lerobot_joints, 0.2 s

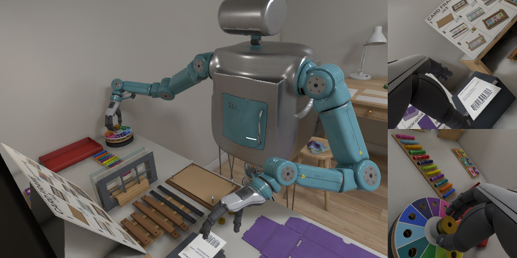R joints 9 56 44 52 69 -87 -72, 321 -693 911, -1 0 -100, 95 32 -1, 39, tips 15 20 124, 24 73 125, 7 74 125. L joints 7 32 -17 125 11 -51 23, 496 198 948, 46 -12 -88, -85 23 -48, 96, tips 15 12 123, 21 -106 124, 4 -106 125. Torso joints 344. Base. Camera 849 511 1496, -60 -66 -46, -71 70 -8
{"right_j1.pos": 9.0, "right_j2.pos": 55.8, "right_j3.pos": 44.1, "right_j4.pos": 52.1, "right_j5.pos": 68.9, "right_j6.pos": -87.4, "right_j7.pos": -72.4, "right_grip.pos": 40, "right_thumb_x.pos": 15.2, "right_thumb_y.pos": 20.1, "right_thumb_z.pos": 124.2, "right_index_x.pos": 24.2, "right_index_y.pos": 73.2, "right_index_z.pos": 125.1, "right_middle_x.pos": 6.9, "right_middle_y.pos": 74.1, "right_middle_z.pos": 125.2, "left_j1.pos": 7.4, "left_j2.pos": 32.0, "left_j3.pos": -17.3, "left_j4.pos": 125.2, "left_j5.pos": 11.4, "left_j6.pos": -50.5, "left_j7.pos": 22.7, "left_grip.pos": 100, "left_thumb_x.pos": 15.2, "left_thumb_y.pos": 12.0, "left_thumb_z.pos": 123.1, "left_index_x.pos": 21.2, "left_index_y.pos": -105.7, "left_index_z.pos": 124.2, "left_middle_x.pos": 4.1, "left_middle_y.pos": -106.2, "left_middle_z.pos": 125.3, "t1.pos": 344.0, "forward.pos": 0.0, "left.pos": 0.0, "turn_left.pos": 0.0}

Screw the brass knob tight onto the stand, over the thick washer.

{"right_j1.pos": 13.3, "right_j2.pos": 58.7, "right_j3.pos": 40.0, "right_j4.pos": 45.0, "right_j5.pos": 71.2, "right_j6.pos": -90.0, "right_j7.pos": -81.4, "right_grip.pos": 40, "right_thumb_x.pos": 15.2, "right_thumb_y.pos": 20.3, "right_thumb_z.pos": 124.2, "right_index_x.pos": 24.2, "right_index_y.pos": 74.0, "right_index_z.pos": 125.2, "right_middle_x.pos": 6.8, "right_middle_y.pos": 74.0, "right_middle_z.pos": 125.1, "left_j1.pos": 7.4, "left_j2.pos": 32.1, "left_j3.pos": -17.2, "left_j4.pos": 125.3, "left_j5.pos": 11.4, "left_j6.pos": -50.6, "left_j7.pos": 22.7, "left_grip.pos": 100, "left_thumb_x.pos": 15.2, "left_thumb_y.pos": 11.9, "left_thumb_z.pos": 123.1, "left_index_x.pos": 21.2, "left_index_y.pos": -105.6, "left_index_z.pos": 124.3, "left_middle_x.pos": 4.1, "left_middle_y.pos": -106.1, "left_middle_z.pos": 125.3, "t1.pos": 343.9, "forward.pos": -0.2, "left.pos": -0.1, "turn_left.pos": 0.0}
